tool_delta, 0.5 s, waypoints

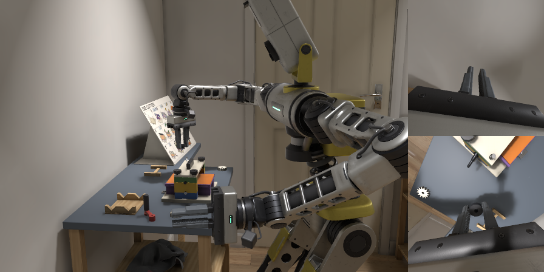R -94 374 1568, 0 100 0, -73 0 -68, 27. L -62 342 784, -99 0 -12, 0 -100 0, 13. Base. Camera 511, -1 21 98, 100 2 0

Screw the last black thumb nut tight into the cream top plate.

R564538505500500404473 L500500500 B500500500
